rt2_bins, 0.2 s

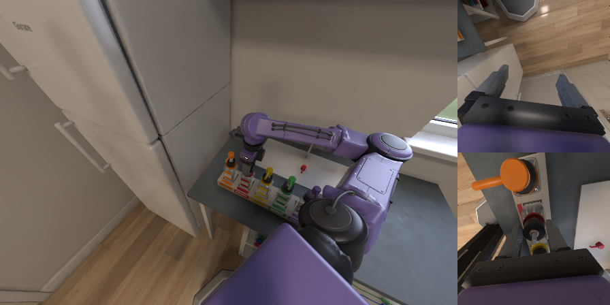R 368 -351 161, 0 0 -100, 38 -93 0, 46. L 379 250 533, 0 0 -100, 0 100 0, 94. Base. Head -38 46. Camera 114 -49 651, 55 -43 -72, -61 -79 0

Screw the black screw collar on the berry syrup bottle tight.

0 128 128 128 128 128 128 163 128 128 128 128 128 128 0 128 128 128 128 128
